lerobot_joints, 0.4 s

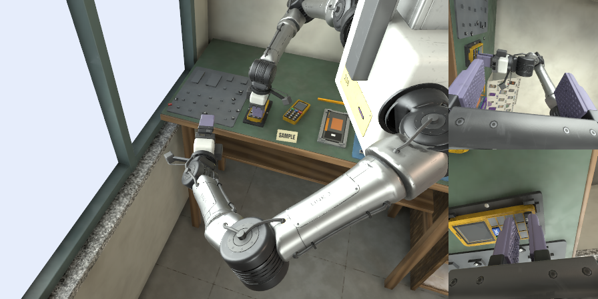R joints 13 71 -57 133 46 -75 83, 260 -320 908, 0 0 -100, 37 93 0, 16. L joints 67 25 -105 93 20 31 132, 444 -81 1045, -12 -99 0, 0 0 100, 94. Torso joints 468. Base. Camera 433 661 1787, -3 -67 -74, -100 4 1
{"right_j1.pos": 12.9, "right_j2.pos": 70.6, "right_j3.pos": -56.6, "right_j4.pos": 132.8, "right_j5.pos": 45.5, "right_j6.pos": -75.4, "right_j7.pos": 82.5, "right_grip.pos": 17, "left_j1.pos": 67.2, "left_j2.pos": 25.4, "left_j3.pos": -105.2, "left_j4.pos": 92.5, "left_j5.pos": 19.5, "left_j6.pos": 31.4, "left_j7.pos": 132.3, "left_grip.pos": 100, "t1.pos": 467.7, "forward.pos": 0.0, "left.pos": 0.0, "turn_left.pos": 0.0}

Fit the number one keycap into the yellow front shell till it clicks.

{"right_j1.pos": 21.1, "right_j2.pos": 65.1, "right_j3.pos": -55.5, "right_j4.pos": 123.5, "right_j5.pos": 52.3, "right_j6.pos": -78.9, "right_j7.pos": 78.5, "right_grip.pos": 24, "left_j1.pos": 67.2, "left_j2.pos": 25.5, "left_j3.pos": -105.2, "left_j4.pos": 92.7, "left_j5.pos": 19.6, "left_j6.pos": 31.3, "left_j7.pos": 132.2, "left_grip.pos": 100, "t1.pos": 467.6, "forward.pos": -0.1, "left.pos": -0.2, "turn_left.pos": 0.0}
